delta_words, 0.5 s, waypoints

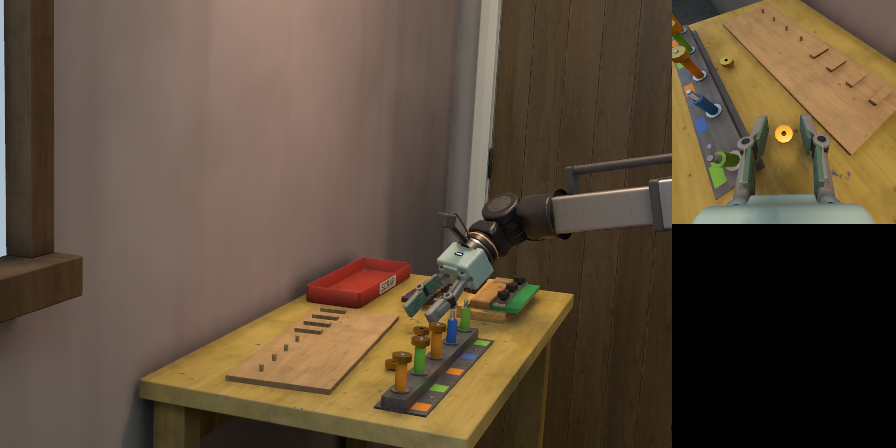R 159 402 1587, -64 60 -48, -61 0 80, 41. Camera 1220, 1 17 99, 100 -4 0

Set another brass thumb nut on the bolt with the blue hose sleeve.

R right 2 down 20 tipaway 0
